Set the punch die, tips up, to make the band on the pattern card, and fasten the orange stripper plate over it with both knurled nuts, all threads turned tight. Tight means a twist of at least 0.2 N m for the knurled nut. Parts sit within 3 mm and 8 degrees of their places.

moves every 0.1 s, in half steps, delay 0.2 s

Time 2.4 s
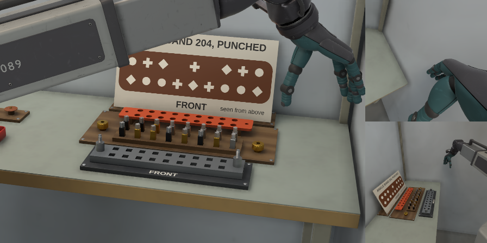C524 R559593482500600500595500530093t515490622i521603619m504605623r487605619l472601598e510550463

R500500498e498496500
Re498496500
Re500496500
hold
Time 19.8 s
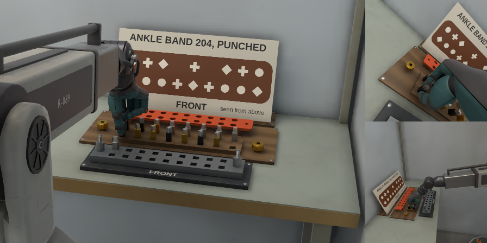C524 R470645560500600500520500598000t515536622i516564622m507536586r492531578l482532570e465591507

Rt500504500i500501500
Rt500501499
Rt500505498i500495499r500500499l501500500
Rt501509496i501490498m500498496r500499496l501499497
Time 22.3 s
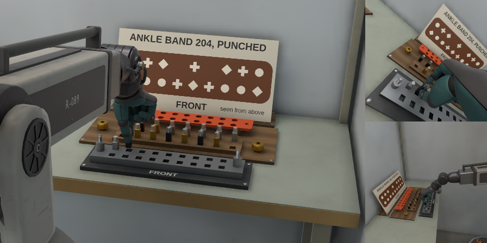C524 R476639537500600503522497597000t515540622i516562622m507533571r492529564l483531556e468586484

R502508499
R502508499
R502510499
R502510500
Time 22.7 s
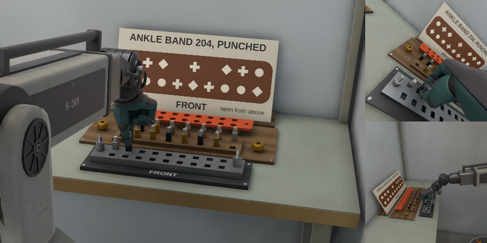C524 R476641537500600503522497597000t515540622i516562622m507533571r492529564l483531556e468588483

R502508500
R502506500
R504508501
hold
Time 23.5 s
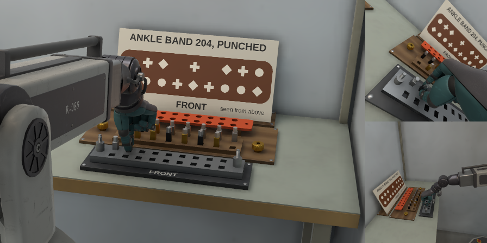C524 R476644537500600503522497597000t515540622i516562622m507533571r492529564l483531556e468590483

Rt501505498i501495499r500500499
Rt500499500i500501500m500500501r500500499
Rm500500501r499500500
Rr499500500
Rt500499500i500501500r500500499
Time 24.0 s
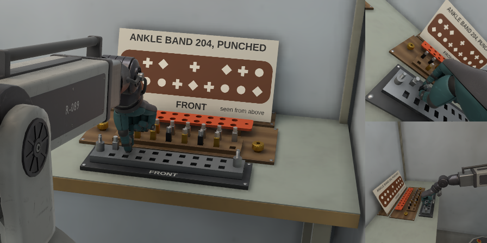C524 R476644537500600503522497597000t515539622i516563622m507533571r492529564l483531556e468590483

Rt500498500r500500499
Rt500496500i500503500
Rt500497500
Rt500496500i499504500m500500505r500500503l500499504
Rt500493500i499504501m500501505l500500508
R502498500m500500508r500502509l500500505
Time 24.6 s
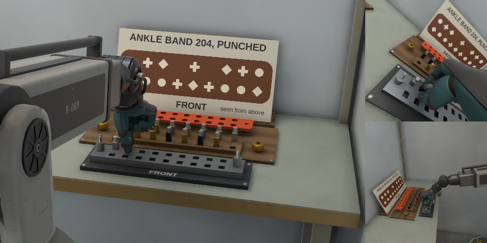C524 R476644537500600503522497597000t515535622i516566622m507533571r492529565l483531557e468590483

R502494499i500501500m499502509l500501508
R502476499i500499500m499502506r500500505l500501505
R502452500i500498500m499503506r499501504l500501506
R505440522i500498500m500501503
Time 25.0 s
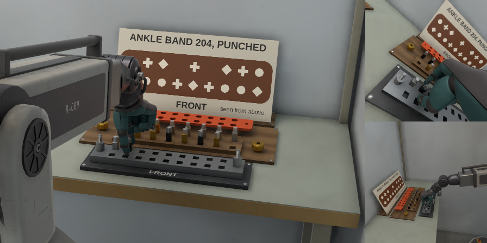C524 R476644537500600503522497597008t515529622i515570623m507533580r492530573l483531564e468590483

R512444552498498500500i500498500m500501503r500501502l500501503
R515466580496496501500
R518494595496496501500l500500502
R516522578
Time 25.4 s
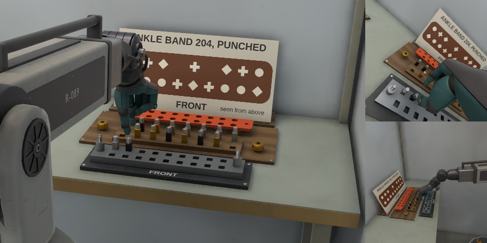C524 R477632542501600503522497598009t515528622i515568623m506536586r491531578l482532569e469581488

R510544544l500500501
R504550516
R504542501
R502532499
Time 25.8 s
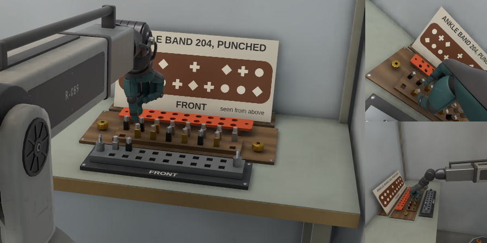C524 R479636558500600500520500598009t515528622i515567623m506536586r492531578l482532570e472583505

R502528499
R502520500
hold
hold
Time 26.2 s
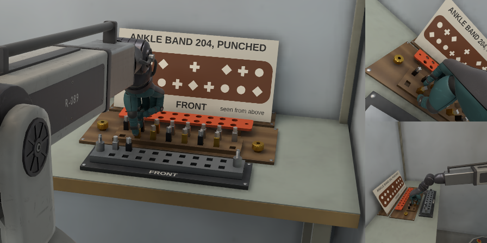C524 R479644558500600501520499598009t515528622i515567623m506536586r492531578l482532570e472590505

Ri500499500
Rt500504500i500495499
Rt500505500i501494499
Rt500505500i500497500
Rt500504500i500501500
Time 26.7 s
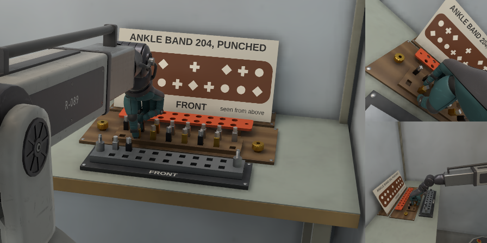C524 R479645558500600501520499598007t515529622i515566623m506536586r492531578l482532570e472591505

Rt500504500
Rt500504500i500498500
Rt500504500i501496499
Rt500504500i501495499
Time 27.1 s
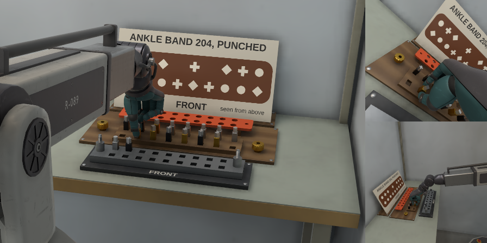C524 R479645558500600501520499598000t515535622i516564622m506536586r492531578l482532570e472591505

Rt500501499i500499500
Rt501505497i501496499m500500499r500500498l501500499
Rt501510496i501491498m500498496r500499496l501499497
Rt501511496i501488497l502499496
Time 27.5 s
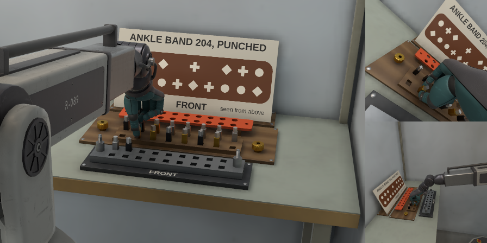C524 R479645558500600501520499598000t515537622i516562622m506536586r492531578l482532570e472591505

R502492499i501489497m500498496r500499496l502499496
R502478499t501511496i502489497m500498496r500499496l502500496
R502456500m500498496r500499496l501499496
R502432500m501499496r500499496l501499496
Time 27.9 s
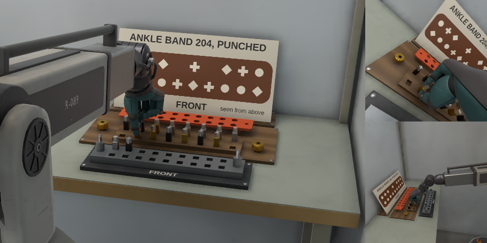C524 R479644558500600501520499598000t515538621i516560622m506534583r492530575l483531566e472591505

R506428477m501499496r500499496l501499496
R512442443502502500500m500499496r500499496
R516466417504504499500m500499496r500499496
R518494403504504499500m500499496r500499496l500501499
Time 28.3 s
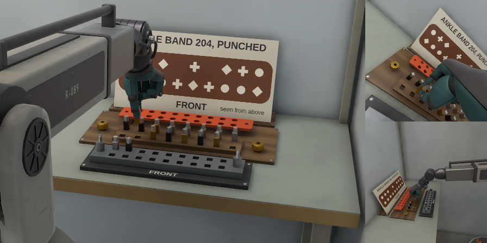C524 R479632556500600501520499598000t515538621i516560622m507533578r492529570l484530561e472580503

R513522421
R509548455t502511496m500500497r500500497l500501499
R506552485
R503542497
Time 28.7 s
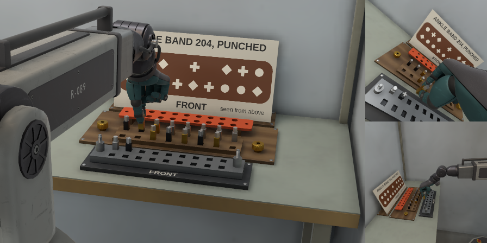C524 R482630538501600504522496597000t515538621i516560622m507532574r492528567l484530558e473579484

R502526499m500500497r500501498
hold
hold
hold
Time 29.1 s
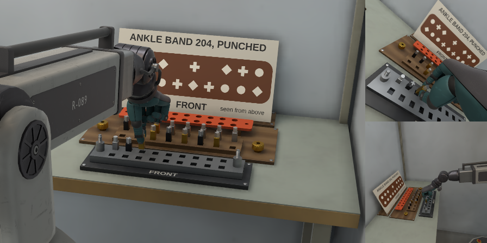C524 R483639536501600503522496597000t515538621i516560622m507532571r492528565l483531557e473586482

R502502500
R504506501
R504510501
R502510500
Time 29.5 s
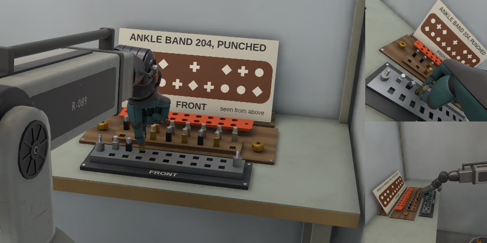C524 R483639536501600503522497597000t515538621i516560622m507532570r493529565l483531557e473586482

R502508500
R502508500
R502508500
R502508500
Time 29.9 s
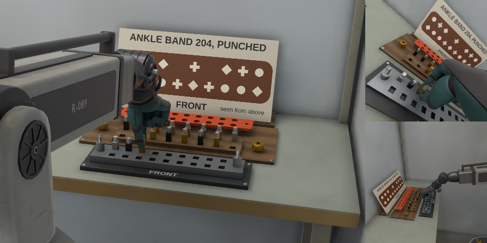C524 R483642536501600503522497597000t515538621i516560622m507532570r493529565l483531557e474588482

R502508499
R502508499
R502506500
hold
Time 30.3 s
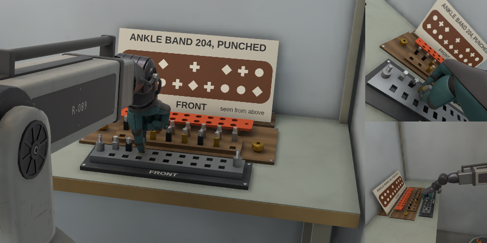C524 R483643536501600503522497597000t515538621i516560622m507532570r493529565l483531557e474590482

hold
Rt502511496r499500498
Rt501505498i500495499r500500499
Rt500499500i500501500r501500500
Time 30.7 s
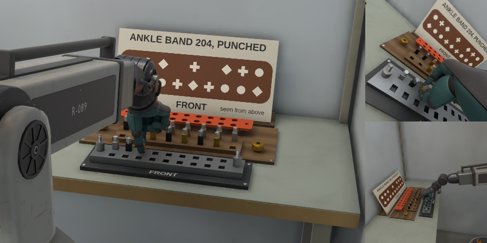C524 R483644536501600503522497597000t515538621i516560622m507532570r493529565l483531557e474590482

Rr501500500
Rt500499500r499500500
Ri500501500r499500500
Rt500499500i500502500
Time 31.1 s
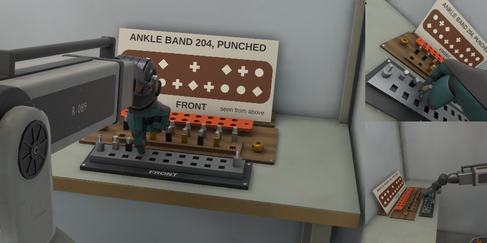C524 R483644536501600503522497597000t515536622i516562622m507532569r493529565l483531557e474590482

Rt500494500i499506500m500500502r500500501l500500501
Rt500492500i499506500m500501507r499501505l499501505
Rm500500509r499501506l500500505
Ri500501500m499502510l500501509
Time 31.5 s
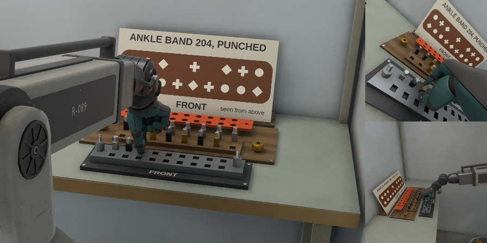C524 R483644536501600503522497597001t515533622i516565623m507532571r492529566l483531558e474590482

Ri500499500r500501503l500501505
Rr500501503l499501505
R502498499m500501503r500501503l500501502
R503494497m500501503r500501503l500501502
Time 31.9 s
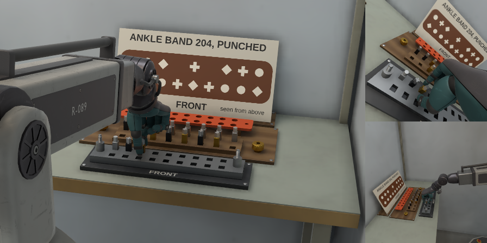C524 R483644536501600503522497597007t515528622i515567623m506534582r492530573l482531565e474590482

R503476497m500501503r500501503l500501502
R502450499m500501503
R516440518m500501502l500500503
R536448546498498501500
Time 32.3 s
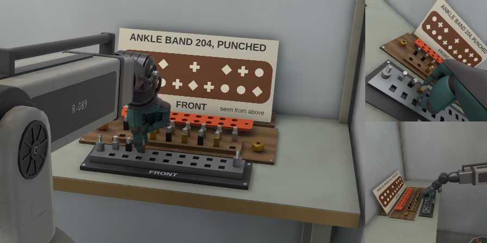C524 R483640536501600503522497597008t515528622i515567623m506535585r492531577l482533568e474589482

R553468571496496501500m500501501
R562490583496496501500
R553520569498496501500
R533546541
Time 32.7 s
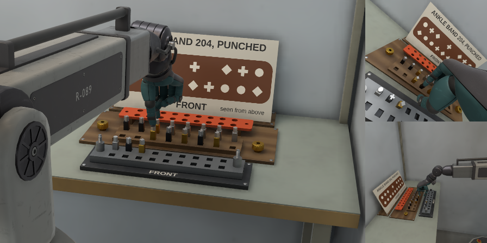C524 R491631546500600501521499598008t515528622i515567623m506536587r492532578l482532570e480580491

R514554518
R505542503
R500532498
R500530498
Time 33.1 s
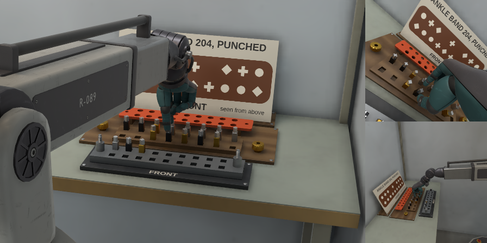C524 R497640555500600500519500598009t515528622i515567623m506536587r492532578l482532570e487586503

R502522499
hold
hold
Ri500499500
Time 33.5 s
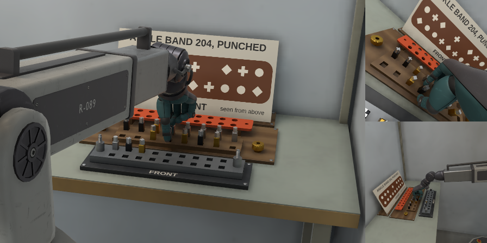C524 R497645555500600501519500598009t515528622i515567623m506536587r492532578l482532570e487591503

Rt500503500i500495499
Rt500504500i500494499
Rt500504500i500497499
Rt500504500i500501500
Rt500504500
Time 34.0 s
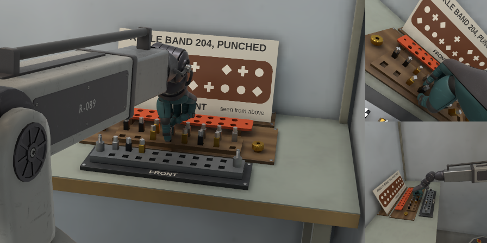C524 R497645555500600501519499598003t515531622i516562622m506536587r492532578l482532570e487591503

Ri500503501
Rt500504500i499507501
hold
Rt500503500
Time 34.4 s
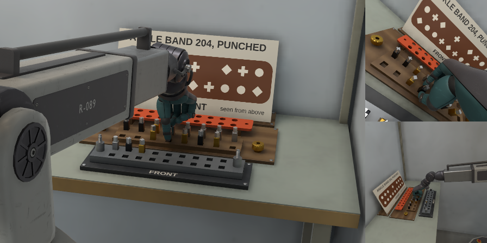C524 R497645555500600501519499598000t515535622i516565623m506536587r492532578l482532570e487591503

Rt500503500
Rt500503500
Rt500503500
Rt499503500
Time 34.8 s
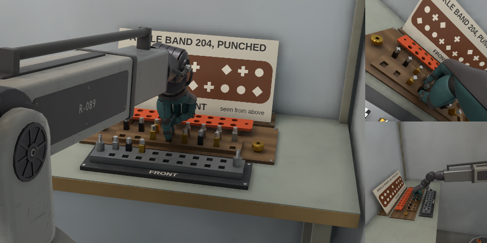C524 R497645555500600501519499598000t515539622i515570623m506536587r492532578l482532570e487591503

Rt499504500
hold
Rt500502499i500495500
Rt500505498i501491499m500498496r500499497l501500498
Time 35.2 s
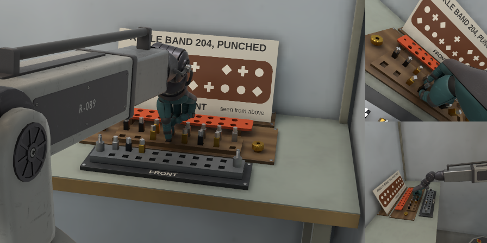C524 R497645555500600501519499598000t515540623i515570623m506537587r492532578l482532570e487591503

Rr500499496l501499496
Rt501509496i501491498m500498496r500499496
Rt501513494i501490498m500498496r500499496l502499496
R502492500m501498496r500499496l502500496
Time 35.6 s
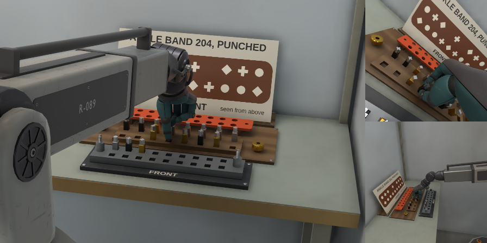C524 R497645554500600501519500598000t515540622i515564622m506536586r492531575l482532568e487591503

R502478500m501498496r500499496l502500496
R502456500m500498496r500499496l501500496
R502434500m500498496r500499496l500499496
R501432478500502500500m500498496r500499496l500499496
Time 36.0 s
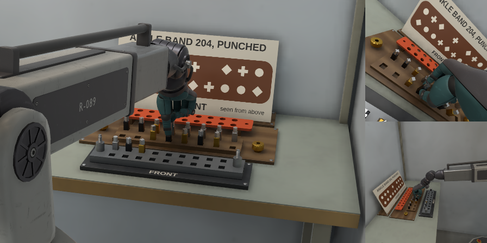C524 R497642555500600501519500598000t515541622i516563622m507535584r492530571l484531562e487590503

R501442445502504499500m500498496r500499496l500500497
R504464418504504499500t501512495m500499496r500500496
R503494404504504501500
R503524420m501499496r500500497
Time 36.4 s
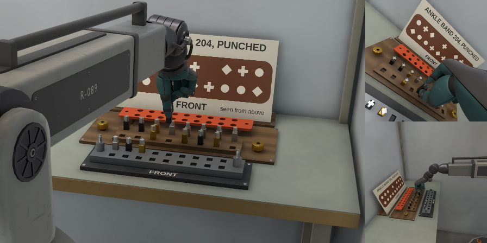C524 R497628547501600502521498598000t515541622i516563622m506534581r492528567l483531558e486578497

R502546457m501499496
R503550486
R503542497m500499496
R502524500
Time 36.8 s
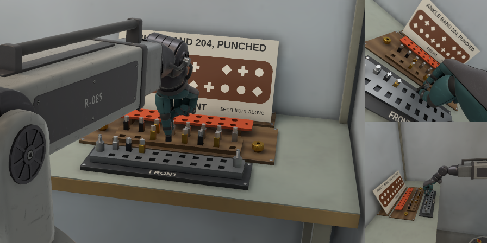C524 R497635533500600504523496597000t515541622i516563622m507534578r492528564l483531557e485582480

R500510500m500499496
Rm500499496
hold
Rm500499497
